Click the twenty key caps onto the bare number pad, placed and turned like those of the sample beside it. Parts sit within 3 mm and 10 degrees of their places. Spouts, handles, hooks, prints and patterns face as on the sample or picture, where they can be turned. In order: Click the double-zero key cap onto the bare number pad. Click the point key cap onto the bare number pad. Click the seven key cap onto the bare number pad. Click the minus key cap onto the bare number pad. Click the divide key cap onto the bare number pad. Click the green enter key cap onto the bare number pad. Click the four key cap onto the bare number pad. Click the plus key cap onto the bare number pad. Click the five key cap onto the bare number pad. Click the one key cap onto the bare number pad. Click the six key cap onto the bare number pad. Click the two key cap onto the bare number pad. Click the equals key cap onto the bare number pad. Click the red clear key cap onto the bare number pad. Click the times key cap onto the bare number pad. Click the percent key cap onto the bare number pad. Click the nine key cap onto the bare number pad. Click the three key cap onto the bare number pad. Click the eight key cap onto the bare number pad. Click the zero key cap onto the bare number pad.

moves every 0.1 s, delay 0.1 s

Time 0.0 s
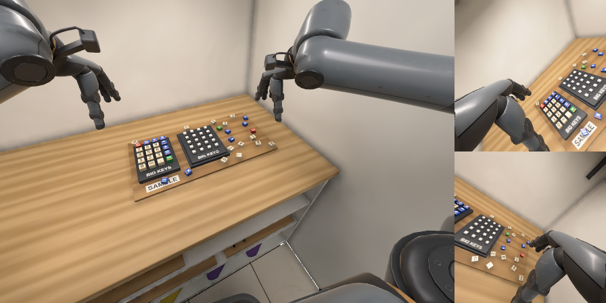C544 R529565362500600499476501597096t517487622i529606624m506607625r482607621e611530287 L430553339500600501523501403096t517513622i529394623m506393625r482393621e378545257 E486545

hold
Lm500502500
Lm500519499r501511501
Lm500544486r504542495
Li500501500m500556464r505563468
Lm500543457r504553450
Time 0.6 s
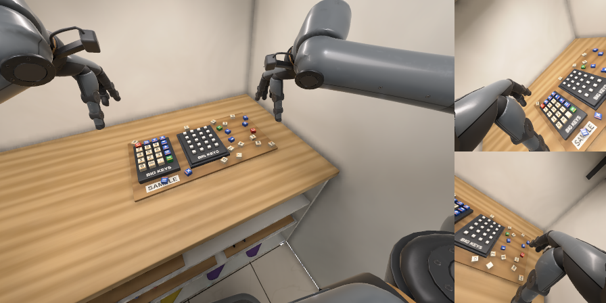C544 R529565362500600499476501597096t517487622i529606624m506607625r482607621e611530287 L430553339500600501523501403081t517513622i529394624m506436611r486434615e378545257 E486545

Lm500520468r501526455
hold
Lm500502493r500501493
Li500501501m500500495r500500495
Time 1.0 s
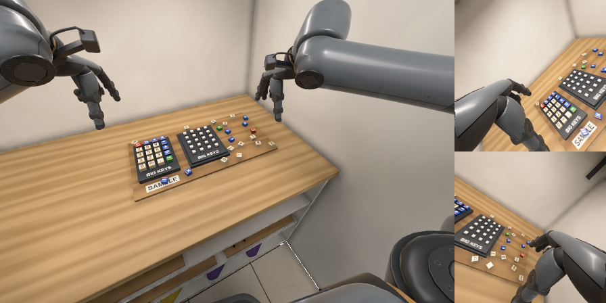C544 R529565362500600499476501597096t517487622i529606624m506607625r482607621e611530287 L430553339500600501523501403071t517513622i529395624m506456579r487460571e378545257 E486545

R497499498 Lt500494502i499511502m500500496
R493497495 Lt500489502i499517500
R483493486 Lt500488502i499514499
R470488476 Lt500489500i499510493
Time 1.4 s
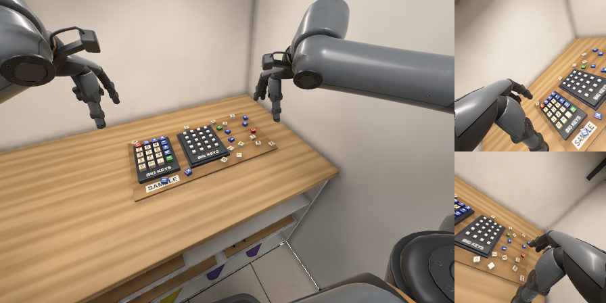C544 R525563359500600499476501597096t517487622i529606623m506607625r482607621e610530288 L430553339500600501523501403054t517503624i527411624m506456575r487460567e377545257 E486545

R460485469 Lt500490494i500510486
R455483466 Lt500491491i499511486
R454483465500501500500 Lt500489485i499510490
R455483464e468492531 Lt500489488i499509497
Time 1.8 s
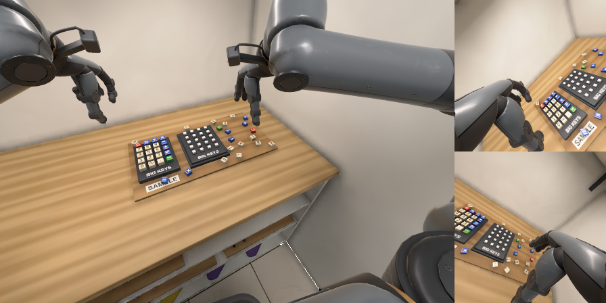C544 R507556345500600500476500597096t517487622i529606623m506607625r482607621e601530300 L430553339500600501523501403034t517490616i527424609m506456575r487460567e378545257 E486545

R456484465e464488528 Lt500489492i500504499
R458484468 Lt500497500i500501500
R467487475 Lt500494498i499508498m500500498r500500498
R480492484 Lt500499499i500502500m500501500r500499500
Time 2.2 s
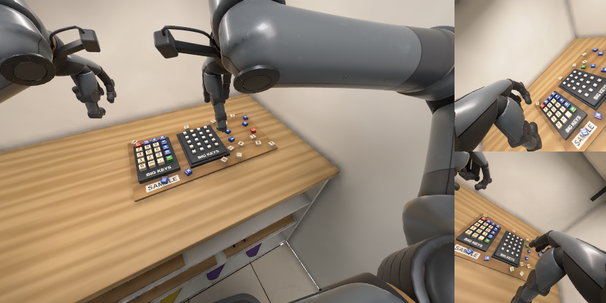C544 R490550331500600500477500597096t517487622i529606623m506607625r482607621e586525311 L430553339500600501523501403023t517482609i526429609m506456575r487460566e378545257 E486545

R492497493 Lt500497498i500502500m500501500
R499499498 Lt501491498i500506498m500500498r500500499
Lt500498500i500498500m500499500r500500501
Li500497501
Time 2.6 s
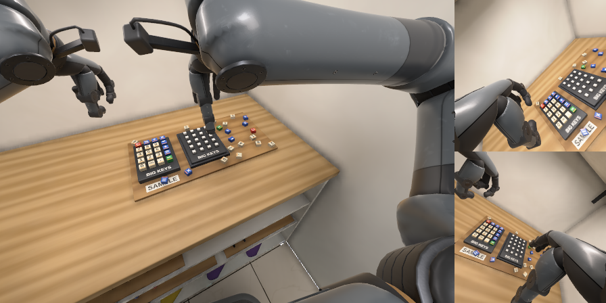C544 R488549329500600500477500597096t517487622i529606623m506607625r482607621e583524312 L430553339500600501523501403012t518474607i526435607m506456573r487460566e377545257 E486545

Lm500500502r500500501
R500497500e501497500 L500497500e500497500
R500491500e500491500 L500491500e500491500
R500484500e500484500 L500484499e500484500
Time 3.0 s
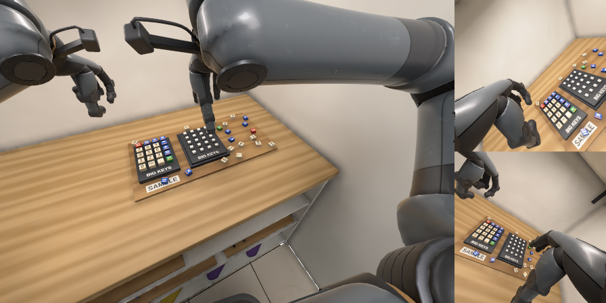C544 R488549329500600500477500597096t517487622i529606623m506607625r482607621e583524312 L430553339500600501523501403018t517477607i526430609m506456575r487460567e378545257 E486545

R500478499e500479500 L500478499e500479500
R500473499e500476500 L500473499e501476501
R500475499e500477500 L500474500e501477501
R500477500e500478500 L501477500e500478501
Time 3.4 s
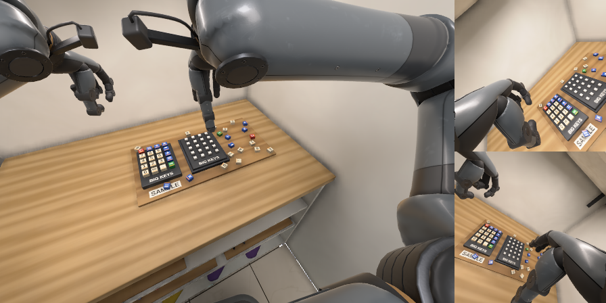C544 R488547329500600500477500597096t517487622i529606623m506607625r482607621e583524312 L430551339500600501523501403018t517477607i526430609m506456575r487460567e378545257 E486545

R500479501e500479500 L501480500e500479500
R500480500e500480500 L500480500e500479500
R500481500e501480500 L500480500e500480500
R500482500e501480500 L500482500e499480499
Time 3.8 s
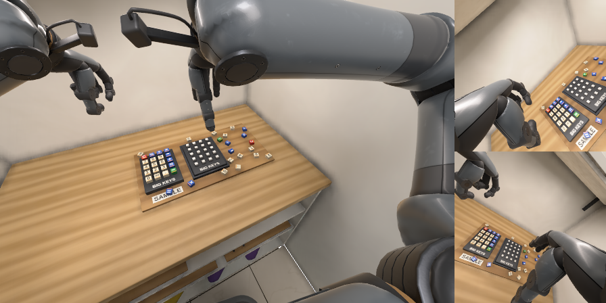C544 R488547329500600500476500597096t517487622i529606623m506607625r482607621e583524312 L430551339500600501523501403018t517477607i526430609m506456575r487460567e378545257 E486545

R500488500e502484500 L500488500e499484498
L500495500
R500499500
hold
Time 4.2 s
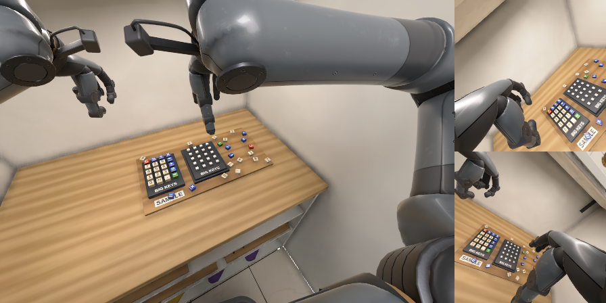C544 R488549329500600500477500597096t517487622i529606623m506607625r482607621e583524312 L430553339500600501523501403018t517477607i526430609m506456575r487460567e378545257 E486545

hold
hold
B500500499
B498500492
B495500479
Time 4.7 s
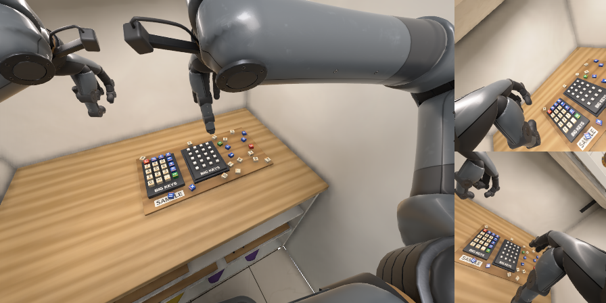C544 R488549329500600500477500597096t517487622i529606623m506607625r482607621e583524312 L430553339500600501523501403018t517477607i526430609m506456575r487460567e378545257 E486545

B493500463
R503499499 L503499499 B490500449
R504499499 L504499500 B488501439
B486501433
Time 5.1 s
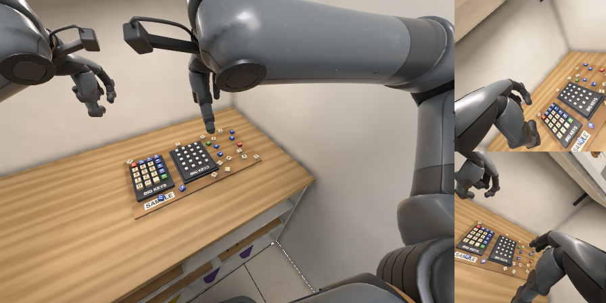C544 R488549329500600500477500597096t517487622i529606623m506607625r482607621e586524309 L431553339500600501523501403018t517477607i526430609m506456575r487460567e379545259 E486545

B485501428
R500500499 B484501426
R500500499500501500500 B484501426
B485501429
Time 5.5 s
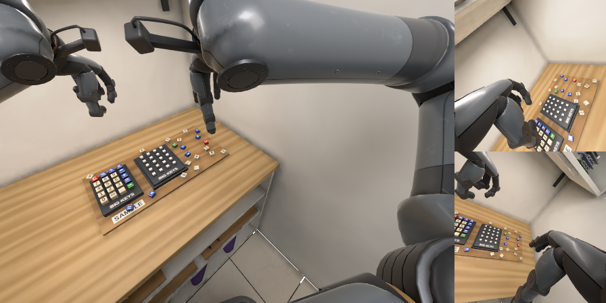C544 R488549329500600500477500597096t517487622i529606623m506607625r482607621e586524309 L431553339500600501523501403018t517477607i526430609m506456575r487460567e379545260 E486545

B487501435
B488501444
B491501457
R497499500 B493500470
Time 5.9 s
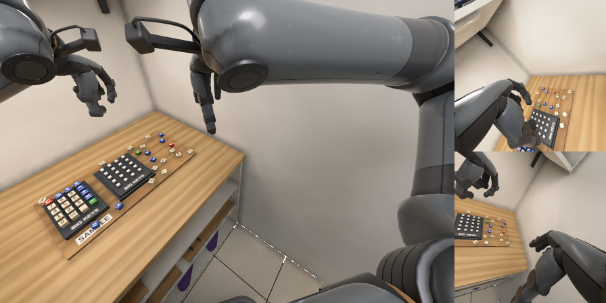C544 R488549329500600499477500597096t517487622i529606623m506607625r482607621e584524310 L431553339499600501523501403018t517477607i526430609m506456575r487460567e378545258 E486545

R497499500500499500500 L497500500 B496500484
B500500492
R498501500 L498500500 B506500486
R499501501 B513500469
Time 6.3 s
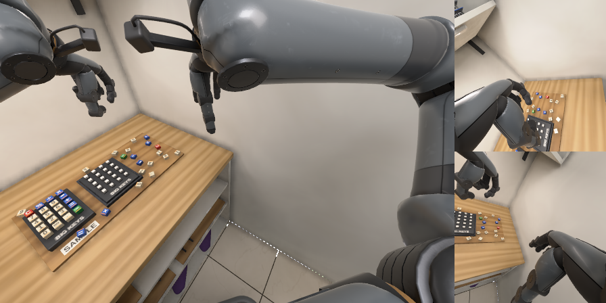C544 R488548329500600500477500597096t517487622i529606623m506607625r482607621e584524313 L430552340500600501523501403018t517477607i526430609m506456575r487460567e378545259 E486545

L501501503 B519499451
L503501504 B524499439
R504501504 L504501503 B527499432
B527498431
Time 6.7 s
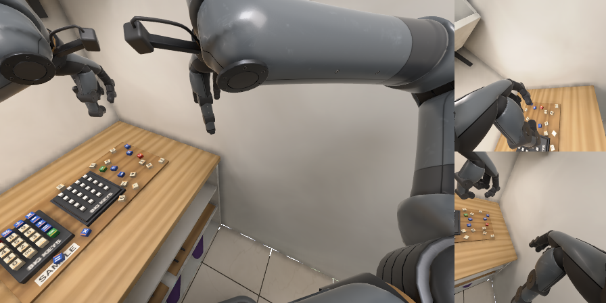C544 R488549329500600500477500597096t517487622i529606623m506607625r482607621e586524311 L431553339500600501523501403018t517477607i526430609m506456575r487460567e379545261 E486545

B526498432
B523499441
B519499455
R499499498 B513500468
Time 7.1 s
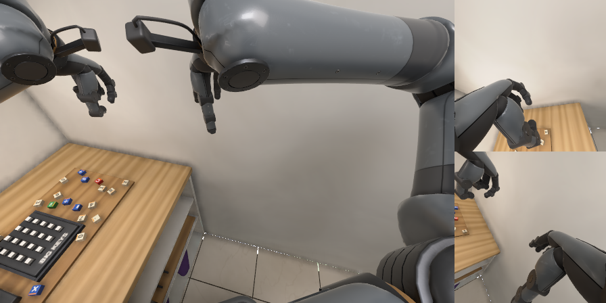C544 R488549329500600499477501597096t517487622i529606623m506607625r482607621e585524311 L431553339500600500523500403018t517477607i526430609m506456575r487460567e378545259 E486545

L499499498 B506500485
R498499497 L498499497
hold
hold
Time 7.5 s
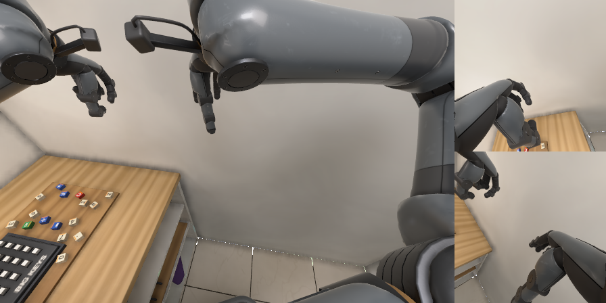C544 R488549329500600499476501597096t517487622i529606623m506607625r482607621e583524312 L430553339500600500523500403018t517477607i526430609m506456575r487460567e378545257 E486545

R500500500 L500500500
hold
hold
hold
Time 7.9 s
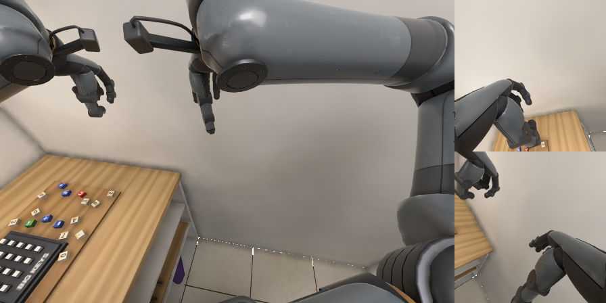C544 R488549329500600499477501597096t517487622i529606623m506607625r482607621e583524312 L430553339500600500523501403018t517477607i526430609m506456575r487460567e378545256 E486545

hold
E505500
E523499
E553497
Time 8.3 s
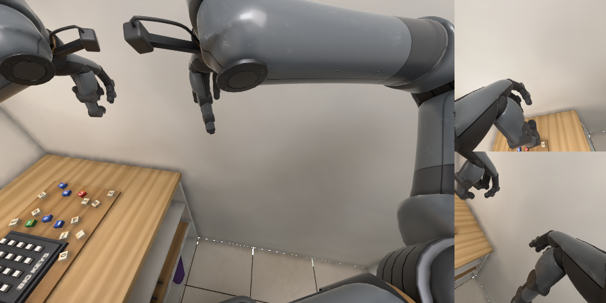C544 R489549329500600500478500597096t517487622i529606623m506607625r482607621e584524311 L432553340500600501522501403018t517477607i526430609m506456575r487460567e378545258 E486545

E587496
E617494
E637494
E645493
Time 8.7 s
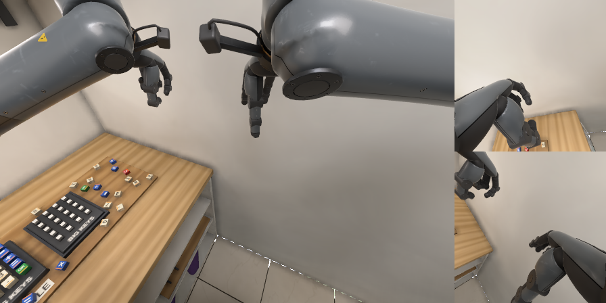C543 R526549326500600500515500599096t517487622i529606623m506607625r482607621e608525274 L477553357500600501485501401018t517477607i526430609m506456575r487460567e397545300 E508544

E640493
E623494
E594496
E558498
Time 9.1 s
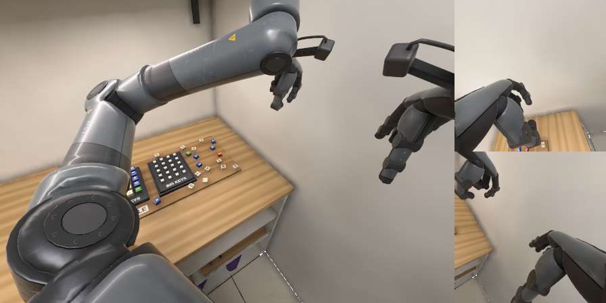C542 R575550295499600500567500574096t517487622i529606623m506607625r482607621e614525206 L550554348500600501433501426018t517477607i526430609m506456575r487460567e452546344 E541542

hold
hold
hold
hold
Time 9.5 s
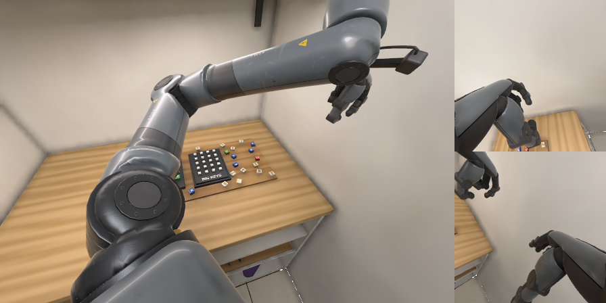C541 R583550283499600500577500564096t517487622i529606623m506607625r482607621e610525190 L567554339500600501423501436018t517477607i526430609m506456575r487460567e469546350 E550542

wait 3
L500500501
L500500506500502500500e500504500
L500500513499504500500e501509500
L500500520498506500500e499515501
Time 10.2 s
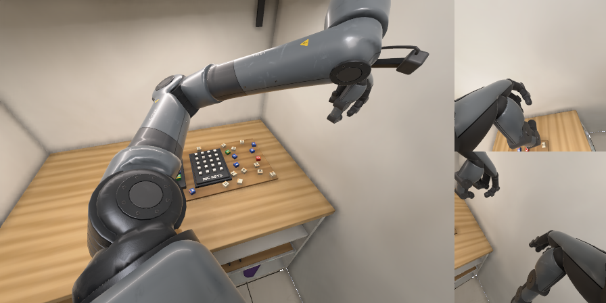C541 R583550283499600500577500564096t517487622i529606623m506607625r482607621e610525190 L567554341500600501422501438018t517477607i526430609m506456575r487460567e470548350 E550542

L499502529498508499500e499520500
L495504538499509499500e497525499
L490509548499510498500e494529498
L483516557499510498500e490534496
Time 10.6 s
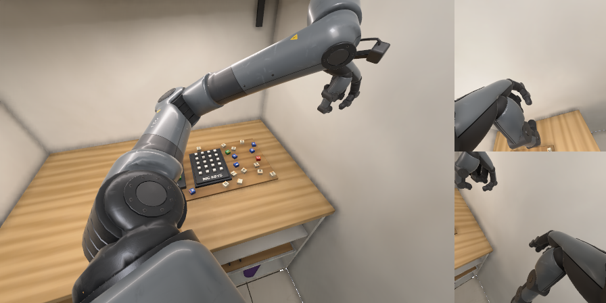C541 R583550283499600500577500564096t517487622i529606623m506607625r482607621e610526190 L566555354501600498415500448018t517477607i526430609m506456575r487460567e468559350 E550542

L475525564499509498500e489537494
L464533570499507497500e486538491
L452544573500506497500e482538488
L439556573501505498500e479538485
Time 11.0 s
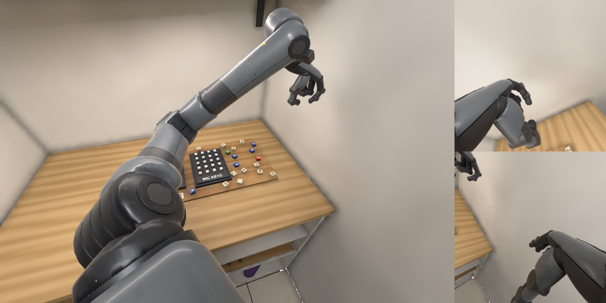C541 R583550283499600500577500564096t517487622i529606623m506607625r482607621e610525190 L554567383505600495409502459018t517477607i526430609m506456575r487460567e462575346 E550542

L427566568502503499500e476537482
L416573559502502500500e474534480
L409576548502500501500e474530478
L407575534503499502500e475526477
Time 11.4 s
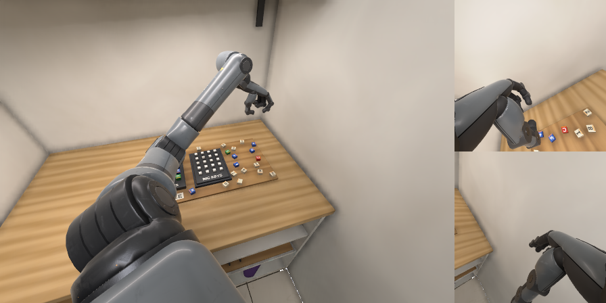C541 R583550283499600500577500564096t517487622i529606623m506607625r482607621e610525190 L521596411507600496407505462018t517477607i526430609m506456575r487460567e452589338 E550542

L408572521503499503500e475522477
L414564510502498504500e477518478
L422555503502498504500e480514481
L436543498502499504500e484510484
